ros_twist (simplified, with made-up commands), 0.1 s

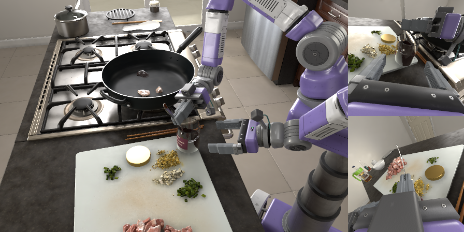R 352 -449 130, 98 7 -16, 1 -93 -35, 1. L 303 -339 83, 27 -92 -29, -96 -29 0, 94. Camera 894 -72 691, -62 -45 -64, -58 82 -1

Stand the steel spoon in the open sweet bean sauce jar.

right_twist: {linear: {x: 0.001, y: 0.001, z: -0.015}, angular: {x: 0.00, y: 0.00, z: 0.00}}
right_gripper: {position: 0.000}
left_twist: {linear: {x: 0.000, y: 0.000, z: 0.000}, angular: {x: 0.00, y: 0.00, z: 0.00}}
left_gripper: {position: 0.094}
